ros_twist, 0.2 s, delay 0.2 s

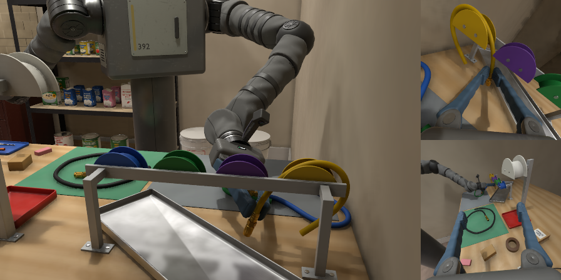R 259 -440 1060, 73 64 -22, 66 -75 1, 124. L 741 -54 909, 93 -28 -23, -20 -92 33, 8. Camera 1157 -329 1191, -86 40 -32, 43 90 0

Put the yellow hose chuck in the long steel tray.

right_twist: {linear: {x: 0.000, y: 0.000, z: 0.000}, angular: {x: 0.00, y: 0.00, z: 0.00}}
right_gripper: {position: 0.124}
left_twist: {linear: {x: -0.012, y: -0.073, z: -0.007}, angular: {x: -0.49, y: 0.22, z: 0.15}}
left_gripper: {position: 0.000}
